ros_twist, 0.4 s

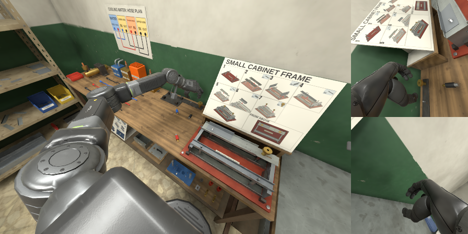R 501 -409 238, 34 -42 -84, 75 -42 51, 33, tips 15 23 124, 24 70 125, 7 71 125, -10 40 66, -22 39 60. L 615 292 139, 43 6 -90, -48 86 -17, 44, tips 15 -17 124, 24 -76 126, 6 -76 125, -10 -40 66, -21 -39 60. Base. Head 34 46. Camera 65 46 579, 57 39 -72, 56 -83 -1

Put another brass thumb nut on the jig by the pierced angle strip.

right_twist: {linear: {x: 0.003, y: -0.002, z: -0.002}, angular: {x: 0.00, y: 0.00, z: 0.00}}
right_gripper: {position: 0.033}
right_thumb: {thumb_x: 0.000, thumb_y: 0.000, thumb_z: 0.000}
right_index: {index_x: 0.000, index_y: 0.000, index_z: 0.000}
right_middle: {middle_x: 0.000, middle_y: 0.000, middle_z: 0.000}
right_ring: {ring_x: 0.000, ring_y: 0.000, ring_z: 0.000}
right_little: {little_x: 0.000, little_y: 0.000, little_z: 0.000}
left_twist: {linear: {x: 0.139, y: -0.066, z: -0.070}, angular: {x: 0.23, y: 0.26, z: 0.32}}
left_gripper: {position: 0.044}
left_thumb: {thumb_x: 0.000, thumb_y: 0.000, thumb_z: 0.000}
left_index: {index_x: 0.000, index_y: 0.000, index_z: 0.000}
left_middle: {middle_x: 0.000, middle_y: 0.000, middle_z: 0.000}
left_ring: {ring_x: 0.000, ring_y: 0.000, ring_z: 0.000}
left_little: {little_x: 0.000, little_y: 0.000, little_z: 0.000}
cmd_vel: {linear: {x: 0.000, y: 0.000}, angular: {z: 0.000}}
head: {pan: 0.00, tilt: 0.00}
